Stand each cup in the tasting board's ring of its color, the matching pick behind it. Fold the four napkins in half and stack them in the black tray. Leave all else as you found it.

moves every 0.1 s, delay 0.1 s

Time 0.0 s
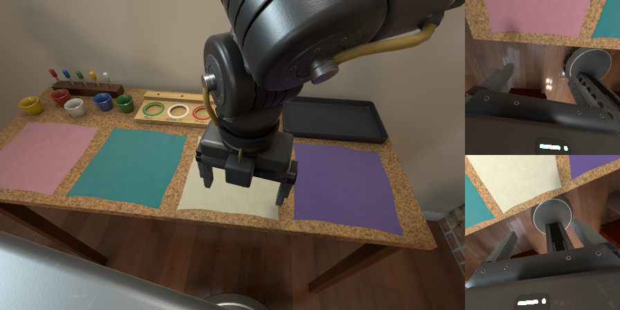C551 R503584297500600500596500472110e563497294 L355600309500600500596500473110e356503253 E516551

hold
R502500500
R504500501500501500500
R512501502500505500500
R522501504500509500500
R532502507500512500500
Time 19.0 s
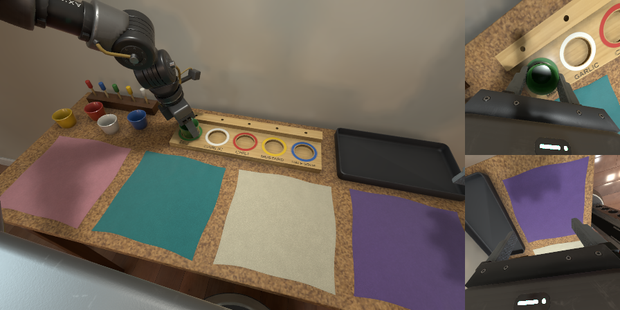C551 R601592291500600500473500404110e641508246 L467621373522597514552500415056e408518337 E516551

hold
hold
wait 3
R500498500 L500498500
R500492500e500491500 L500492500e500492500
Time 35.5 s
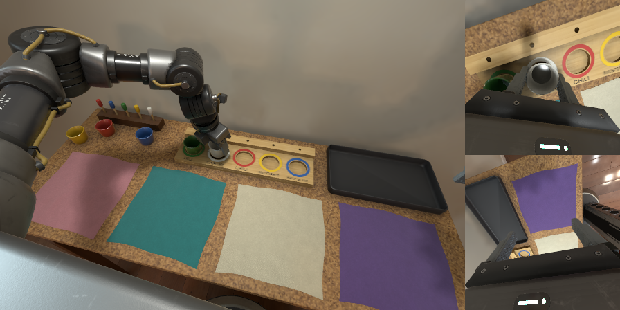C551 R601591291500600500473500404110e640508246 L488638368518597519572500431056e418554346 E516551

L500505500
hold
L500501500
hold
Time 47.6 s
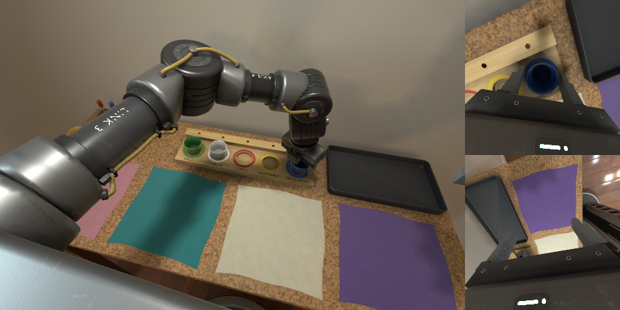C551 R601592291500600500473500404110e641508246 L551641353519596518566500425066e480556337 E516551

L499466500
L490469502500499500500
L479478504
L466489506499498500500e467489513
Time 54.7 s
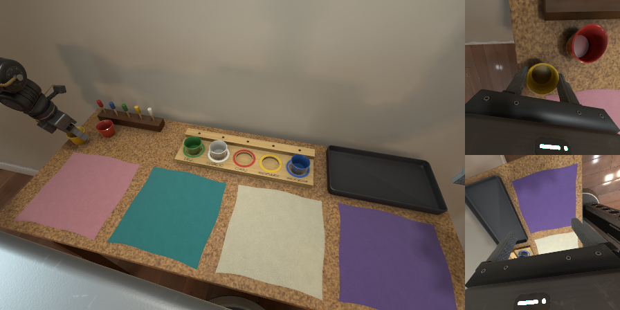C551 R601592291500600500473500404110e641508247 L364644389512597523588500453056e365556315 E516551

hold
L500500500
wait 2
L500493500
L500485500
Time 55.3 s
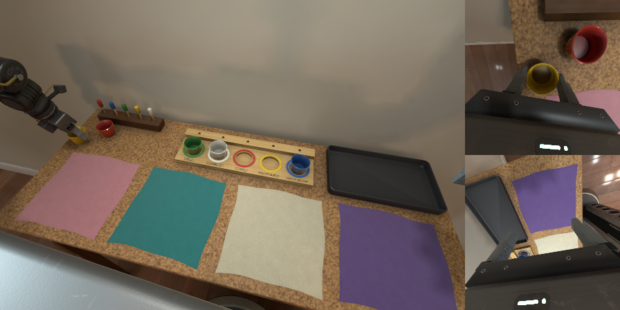C551 R601592291500600500473500404110e641508246 L364644389512596523588500453056e365556315 E516551

L500473500
L500466498
L502462499
L505464499
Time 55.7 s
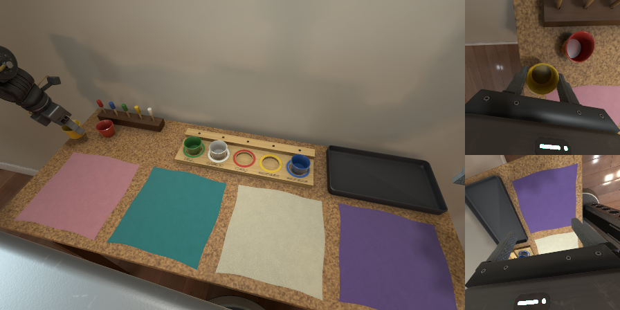C551 R601592291500600500473500404110e641508246 L364635389512596524588500453056e364552314 E516551

L518475497499501500500
L532487494499502500500
L543496492500502500500
L547498492500503500500e498497497
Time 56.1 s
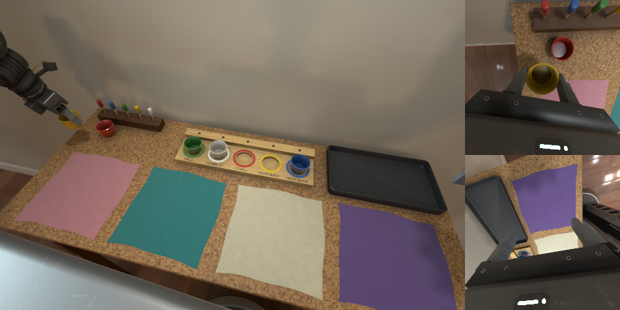C551 R601592291500600500473500404110e641508247 L368625388512597523588500452056e363549312 E516551

L548500491
L549499491500503499500
L549500491500503499500
L548500492
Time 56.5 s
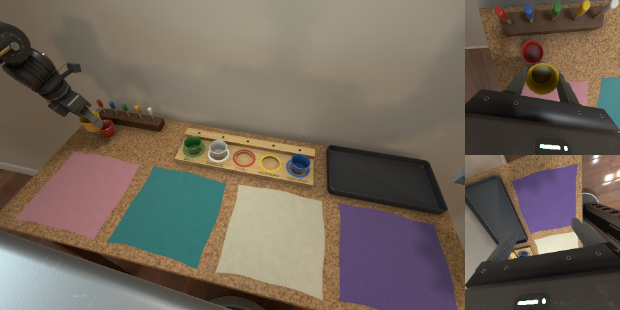C551 R601592291500600500473500404110e641508246 L389624384513597523586501449056e362548311 E516551

L548500492500502499500
L548500491500503500500
L548500491500503500500e515497516
L548500491499503500500e517495518
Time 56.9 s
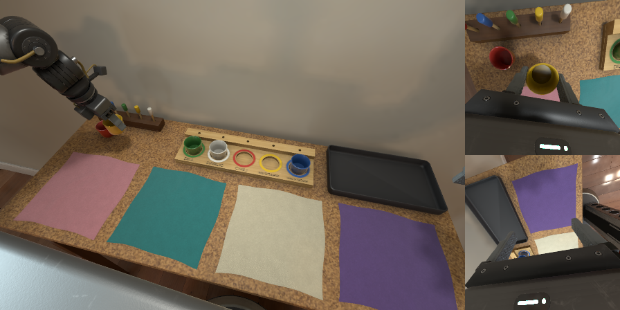C551 R601592291500600500473500404110e641508246 L409624381514596523584501446056e366548316 E516551

L548499492499503499500e519497519
L548500491500503499500e521497519
L548500491500502500500e522499520
L548499491500502500500e525499521
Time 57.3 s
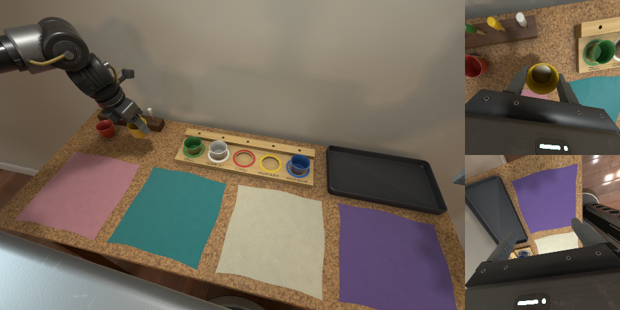C551 R601592291500600500473500404110e641508246 L428624377515597521582500443056e373547323 E516551

L548499492500503500500e529498522
L548500492500503500500e529498521
L547500492500503499500e531499520
L547499491500503499500e533498519
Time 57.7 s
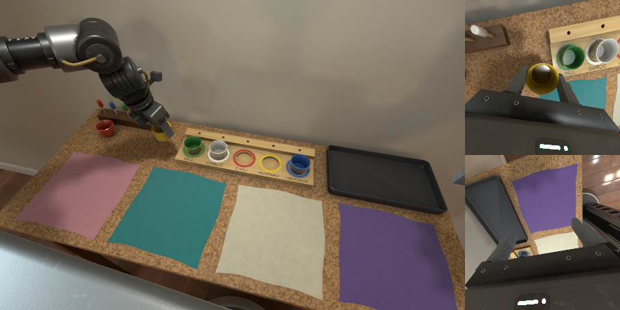C551 R601592291500600500473500404110e641508246 L448624374515597521580501440056e385546332 E516551

L547500491500503500500e536496519
L548500491e539499519
L548499491500502500500e540497517
L548500491500503500500e540498515
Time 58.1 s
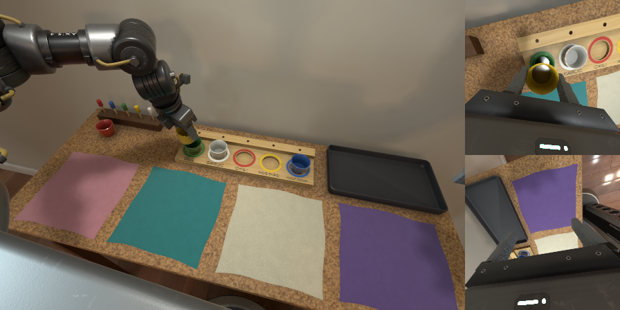C551 R601592291501600500473500404110e641508246 L467624370516597521578500437056e399545340 E516551

L548499492500503500500
L548499492500502500500
L548500491500502499500e546495509
L548500491500503499500e546488506
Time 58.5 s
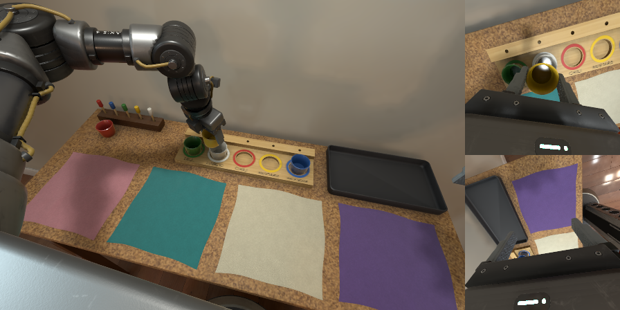C551 R601592291500600500473500404110e641508246 L486624367517597520576500435056e417545345 E516551

L547499491500503500500
L547499492500503500500
L547499492
L547500492501502500500
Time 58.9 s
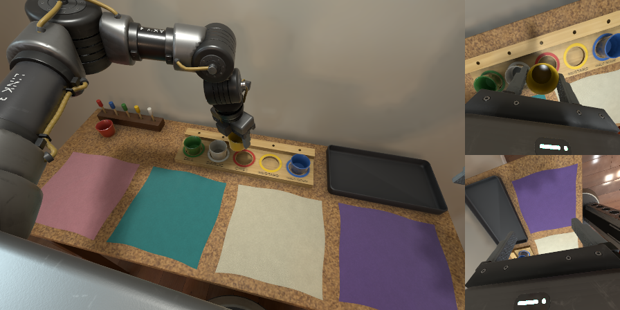C551 R601592291500600500473500404110e640508246 L503624363517597519573500432056e435542347 E516551

L547500491501502499500
L545501491500503499500e544500494
L533508494
L520516497
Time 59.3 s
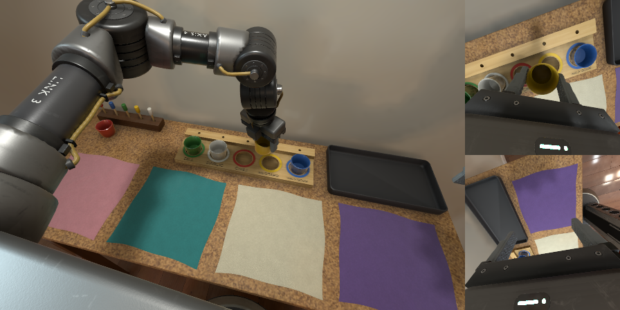C551 R601592291500600500473500404110e640508246 L525625360518597518571500430056e453543346 E516551

L507524499
L501526500
L499522500
L499515499
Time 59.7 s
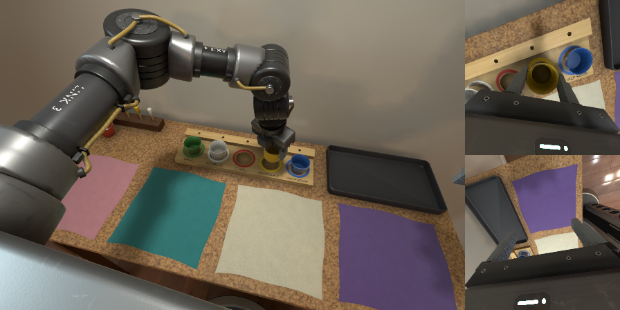C551 R601592291500600500473500404110e641508246 L530633359519597518570500429056e459548345 E516551

L500508499
hold
hold
hold
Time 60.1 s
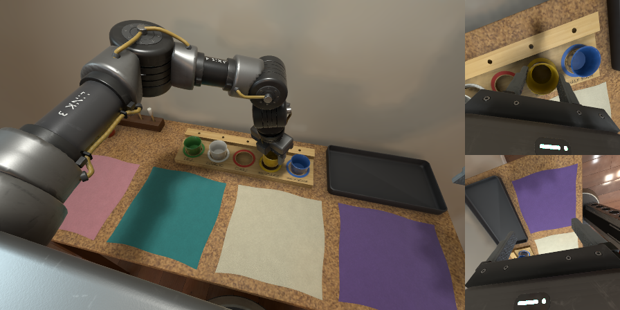C551 R601592291500600500473500404110e641508246 L530638359519596518570500429056e459552345 E516551

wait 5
L499501499
L499504499
L500506499
L500507500
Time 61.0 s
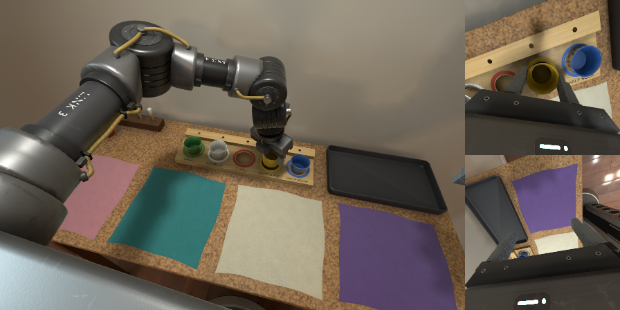C551 R601592291500600500473500404110e641508246 L530638358519597518570500429056e459552345 E516551

L500507499
L500506499
hold
L500501500
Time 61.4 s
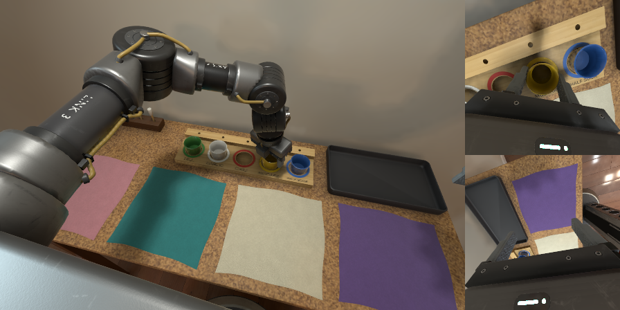C551 R601592291500600500473500404110e641508246 L530641358519597518570500429056e459554345 E516551

hold
hold
L500500500500500500511
hold
hold
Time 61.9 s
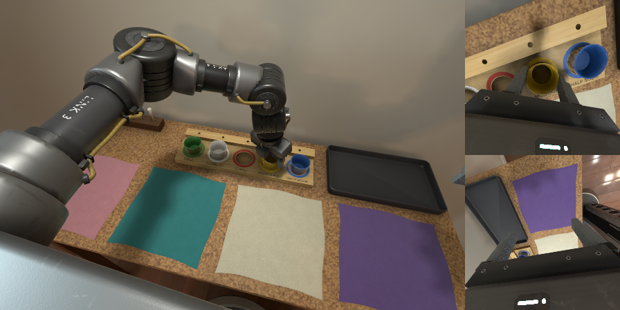C551 R601592291500600500473500404110e641508246 L530641358519597518570500429058e460554345 E516551

hold
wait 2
L500493500
L500484500
L500473500
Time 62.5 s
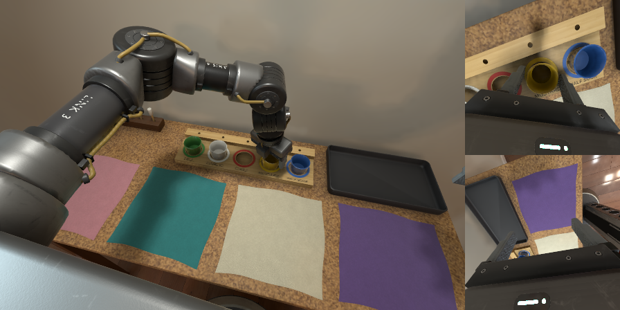C551 R601592291500600500473500404110e641508246 L530640358519596518570500429067e460554345 E516551

L498467500
L490469502
L480478505500499501500
L467488508500498501500
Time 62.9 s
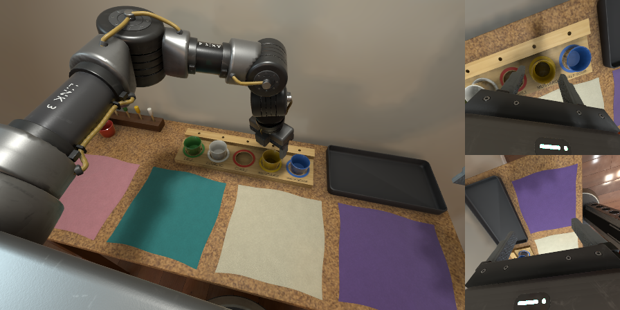C551 R601592291500600500473500404110e640508247 L527628359519596519571500429067e457546345 E516551

L458496511500498500500
L452500513500497500500
L452501513500497500503
L453500512500497500500e456499500
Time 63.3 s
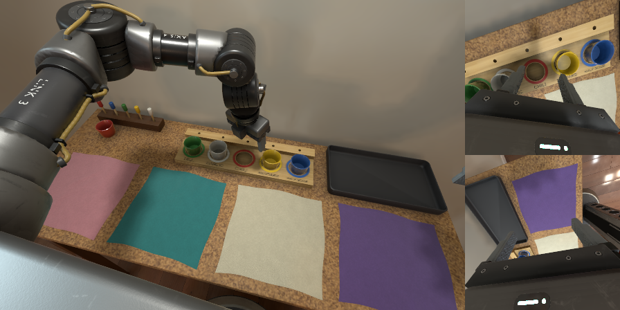C551 R601592291500600500473500404110e641508246 L511626363518596519573500432067e442545347 E516551

L453501512500497500500e457499498
L453501512500497500500e455497495
L452501512499497500500e456499493
L452499513499498500500
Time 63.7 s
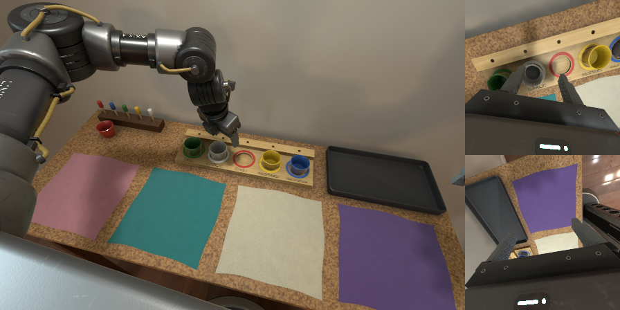C551 R601592291500600500473500404110e641508247 L492626368517596520576500435067e424544347 E516551

L452499513500497500500
L453501512500497500500
L453501512500497501500
L453501512500497501500
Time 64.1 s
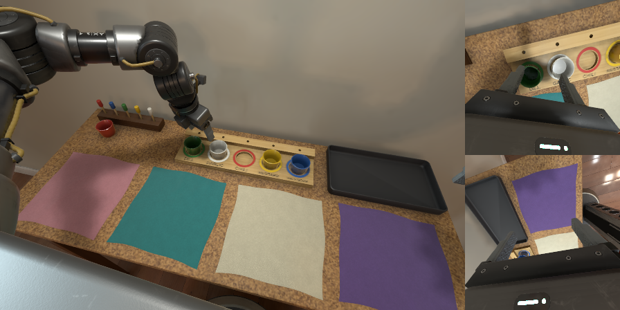C551 R601592291500600500473500404110e641508246 L473626374517596521578500438070e407545343 E516551

L453501512500497500503
L453500512500497500500e467500484
L453500513500497500500e471497484
L453500513500497500500
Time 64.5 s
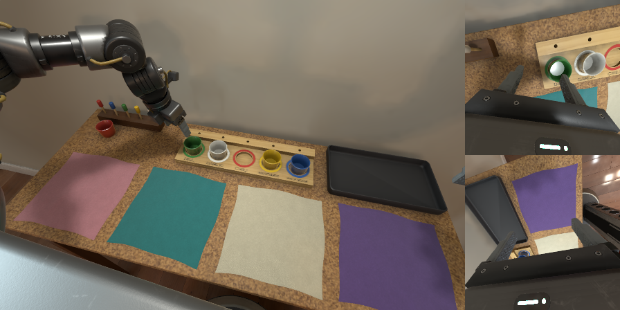C551 R601592291500600500473500404110e641509246 L453627379515597521581500441073e393546337 E516551

L453500512500497500500
L453500512500497500500
L452500513500497500500
L452501513
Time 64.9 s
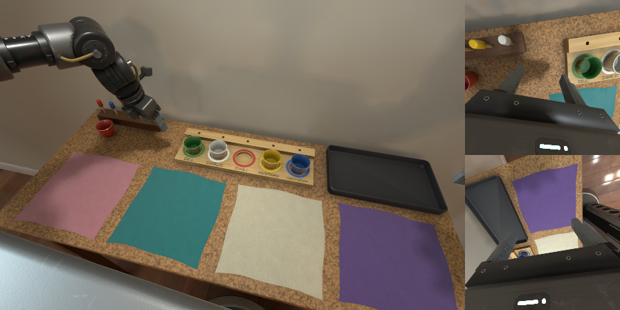C551 R601592291500600500473500404110e641508246 L434626384515597521583500444073e382546330 E516551

L452501512500497501503
L453501512500497501500e486497488
L453500512500497500500
L454499513501497500500
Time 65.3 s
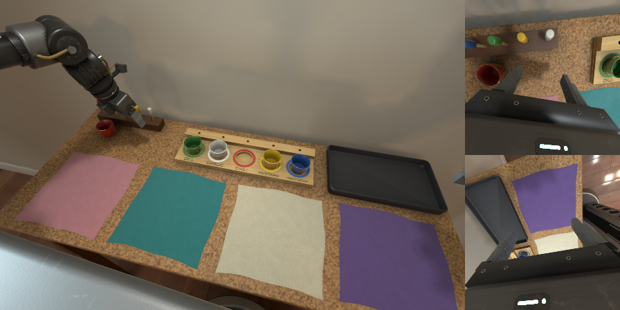C551 R601592291500600500473500404110e641508246 L415627389514597522585500447076e375546324 E516551

L452500512501497500500
L452501512500497501500
L454501512500497501500
L461505511
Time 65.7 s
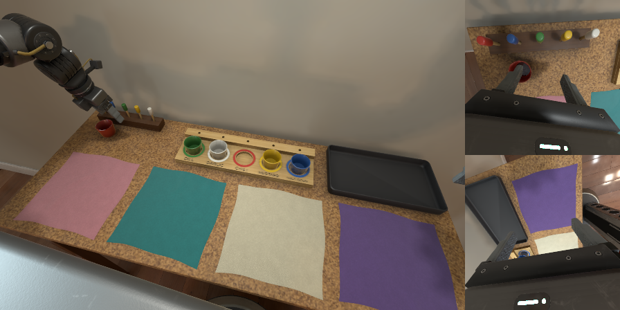C551 R601592291500600500473500404110e641508246 L396627394513597522587500450076e371547321 E516551

L469510509501498500500
L483518505
L494525502
L499528500
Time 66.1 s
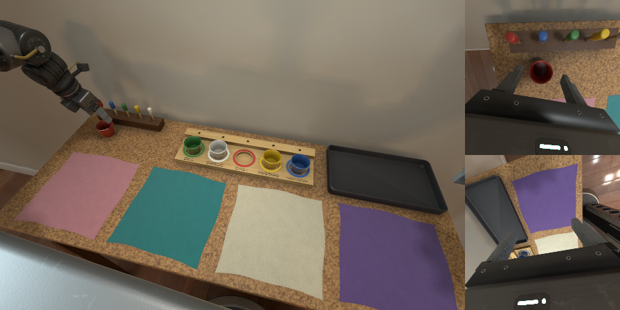C551 R601592291500600500473500404110e641508246 L385632397513596523588500452076e372549322 E516551

L500528500
L501522500
L501515500e503503503
L500508500e502500501
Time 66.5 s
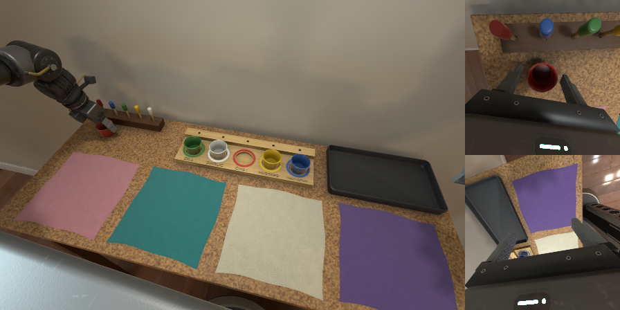C551 R601592291500600500473500404110e641508246 L385643397513596523588500452076e373555323 E516551

hold
hold
hold
hold
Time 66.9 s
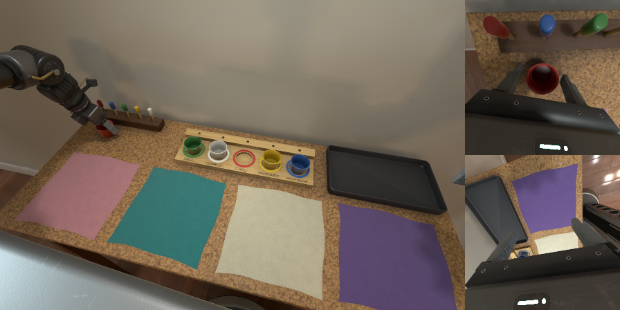C551 R601592291500600500473500404110e641508246 L385644398513596523588500452076e373555323 E516551

L500500500500500500496
hold
hold
L500500499500500500496
hold
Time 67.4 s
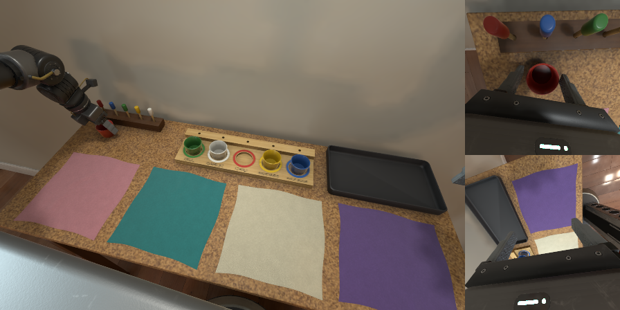C551 R601592291500600500473500404110e641508246 L385644398513596523588500452068e373555323 E516551

L500499500500500500496
L500499500
L500500500500500500496
L500500500
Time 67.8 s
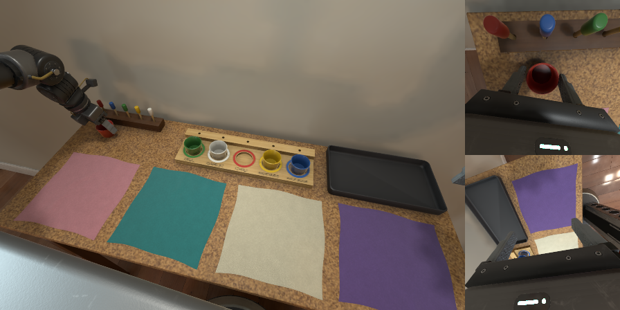C551 R601592291500600500473500404110e641508247 L385644397513596523588500452060e373555323 E516551

L500500500500500500496
hold
L500500500500500500496
hold
L500500500500500500496
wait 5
L500500501
hold
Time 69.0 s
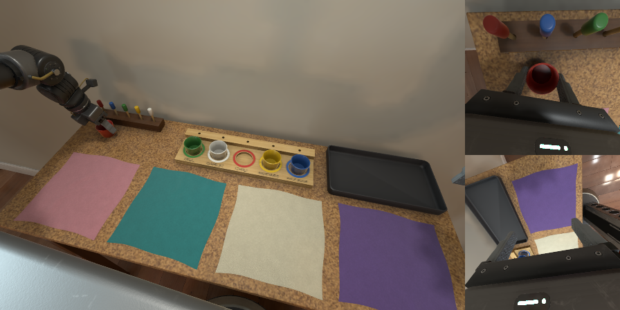C551 R601592291500600500473500404110e641508247 L385644397513596523588500452056e373555323 E516551

hold
hold
L500493500
L500485500
L500474500
